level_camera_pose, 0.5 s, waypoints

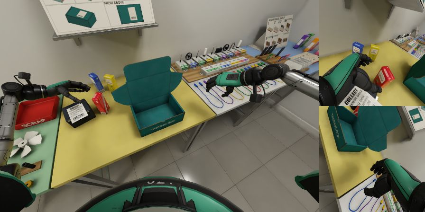R 286 379 403, 8 95 30, -88 -8 48, 60, tips 15 10 124, 21 85 126, 4 84 125, -13 84 122, -27 87 109. L -396 401 412, 78 63 0, 1 0 -100, 85, tips 15 3 125, 21 -97 126, 4 -97 125, -13 -97 121, -27 -97 106. Base. Head 0 48. Camera 1392, 0 77 64, 100 0 0
R571595351508595530412492548060t500500500i500500500m500500500r500500500l500500500 L401600353578563500501500400085t500500500i500500500m500500500r500500500l500500500 B500500500 E500500

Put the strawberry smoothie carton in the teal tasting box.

R572595351508595530412492548060m500501500l500499500 L406608352t500501500
